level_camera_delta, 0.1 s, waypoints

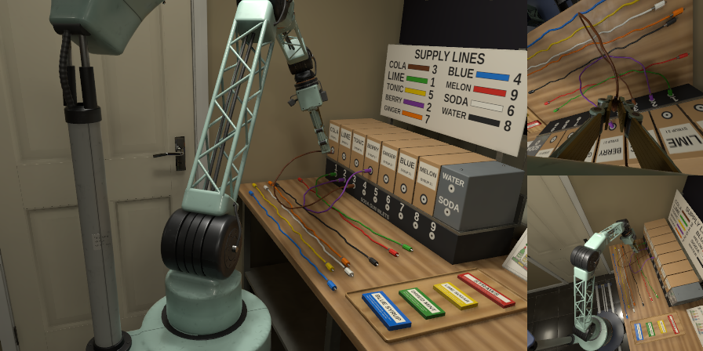R 248 403 1576, 33 94 -8, 18 2 98, 15. Base. Camera 638, 1 32 95, 100 -2 0

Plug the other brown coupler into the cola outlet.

R492515604502474500485 B500500500
